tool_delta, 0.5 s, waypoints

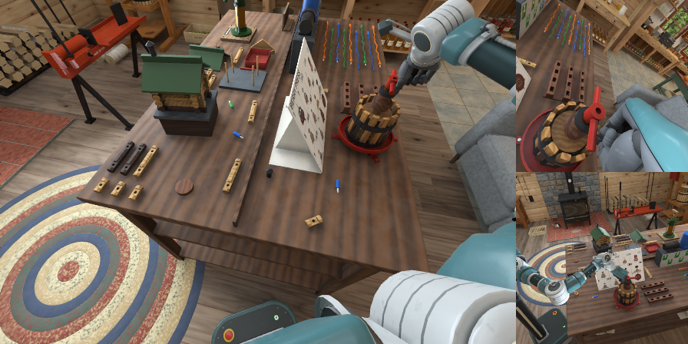R 402 372 551, 1 100 0, 63 0 78, 0, tips 21 44 81, 17 48 125, 6 43 75, -10 40 66, -23 38 60. Base. Camera 631, 0 81 58, 100 0 0

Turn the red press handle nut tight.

R568546501501500500500t500500501i500499499m500500500r500500501l500500500 B500500500
